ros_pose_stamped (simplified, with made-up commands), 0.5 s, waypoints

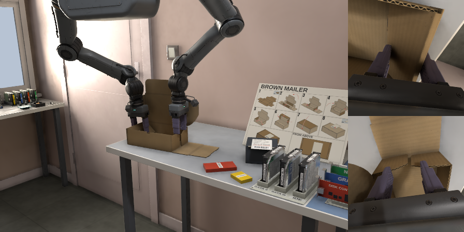R 341 -61 884, 2 0 -100, -100 -1 -2, 54. L 344 158 853, 4 -9 -100, 3 100 -9, 56. Base. Camera -906 -747 1307, 84 48 -25, 49 -87 -3
right_pose: {position: {x: 0.3412, y: -0.0606, z: 0.8843}, orientation: {x: -0.709, y: 0.705, z: -0.009, w: 0.008}}
right_gripper: {position: 0.0541}
left_pose: {position: {x: 0.3445, y: 0.1576, z: 0.8525}, orientation: {x: 0.013, y: 0.999, z: -0.044, w: 0.020}}
left_gripper: {position: 0.0559}
base: {forward: 0.0000, left: 0.0000, turn_left: 0.000}

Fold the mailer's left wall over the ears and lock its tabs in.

right_pose: {position: {x: 0.3381, y: -0.0617, z: 0.8731}, orientation: {x: -0.709, y: 0.705, z: -0.006, w: 0.005}}
right_gripper: {position: 0.0536}
left_pose: {position: {x: 0.3569, y: 0.1727, z: 0.8288}, orientation: {x: 0.008, y: 0.986, z: 0.035, w: 0.162}}
left_gripper: {position: 0.0238}
base: {forward: -0.0001, left: 0.0000, turn_left: 0.000}
